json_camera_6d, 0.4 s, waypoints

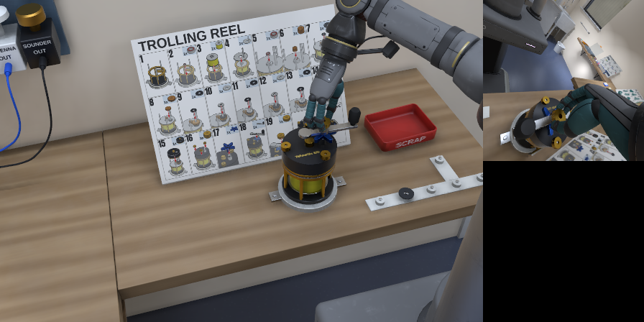R 151 -75 996, 6 71 70, -65 56 -51, 19, tips 12 24 104, 20 56 105, 5 56 105. Base. Camera 1658, -6 -71 -70
{"arm": {"position": [0.151, -0.075, 0.996], "rotation": [0.759, 0.427, -0.492, -0.649, 0.563, -0.511], "gripper": 0.019, "thumb": [0.012, 0.024, 0.104], "index": [0.020, 0.056, 0.105], "middle": [0.005, 0.056, 0.105]}, "base": [0.000, 0.000, 0.000]}

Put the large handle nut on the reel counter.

{"arm": {"position": [0.146, -0.097, 0.971], "rotation": [0.753, 0.431, -0.497, -0.655, 0.560, -0.507], "gripper": 0.004, "thumb": [0.013, 0.035, 0.101], "index": [0.019, 0.050, 0.104], "middle": [0.005, 0.050, 0.103]}, "base": [0.000, 0.000, 0.000]}
